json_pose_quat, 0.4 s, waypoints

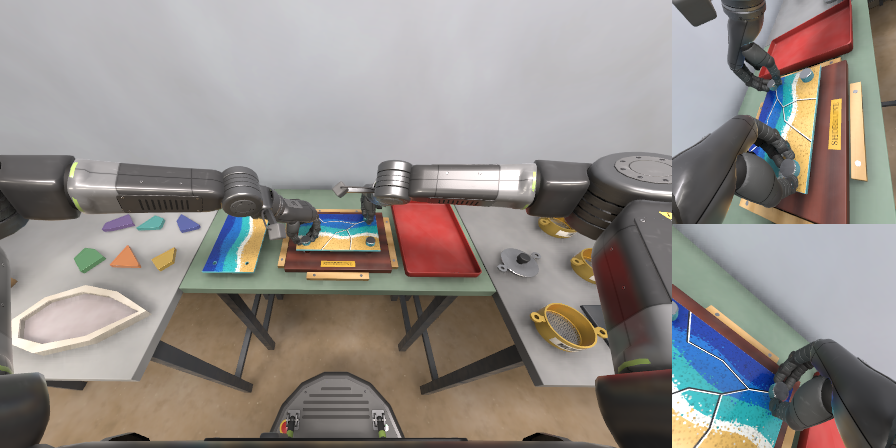R 532 -92 66, -1 -1 -100, 100 4 -1, 17, tips 15 31 124, 24 63 125, 6 62 125, -10 40 60, -21 40 54. L 451 79 67, 0 1 -100, -57 82 1, 17, tips 14 -30 124, 24 -62 126, 5 -61 125, -10 -41 60, -21 -40 54. Base. Head 0 46. Camera 90 0 528, 67 0 -75, 0 -100 0
{"right": {"position": [0.532, -0.092, 0.066], "rotation": [0.001, -0.692, -0.721, 0.005], "gripper": 0.017, "thumb": [0.015, 0.031, 0.124], "index": [0.024, 0.063, 0.125], "middle": [0.006, 0.062, 0.125], "ring": [-0.010, 0.040, 0.060], "little": [-0.021, 0.040, 0.054]}, "left": {"position": [0.451, 0.079, 0.067], "rotation": [0.001, -0.299, 0.954, 0.004], "gripper": 0.017, "thumb": [0.014, -0.030, 0.124], "index": [0.024, -0.062, 0.126], "middle": [0.005, -0.061, 0.125], "ring": [-0.010, -0.041, 0.060], "little": [-0.021, -0.040, 0.054]}, "base": [0.000, 0.000, 0.000], "head": [0.000, 0.806]}

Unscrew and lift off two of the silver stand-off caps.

{"right": {"position": [0.533, -0.092, 0.067], "rotation": [0.004, -0.476, -0.880, 0.003], "gripper": 0.002, "thumb": [0.016, 0.048, 0.119], "index": [0.023, 0.056, 0.123], "middle": [0.006, 0.056, 0.122], "ring": [-0.010, 0.041, 0.057], "little": [-0.021, 0.041, 0.051]}, "left": {"position": [0.451, 0.078, 0.068], "rotation": [-0.002, -0.544, 0.839, 0.000], "gripper": 0.002, "thumb": [0.017, -0.047, 0.119], "index": [0.022, -0.052, 0.123], "middle": [0.005, -0.053, 0.122], "ring": [-0.010, -0.042, 0.057], "little": [-0.021, -0.040, 0.053]}}
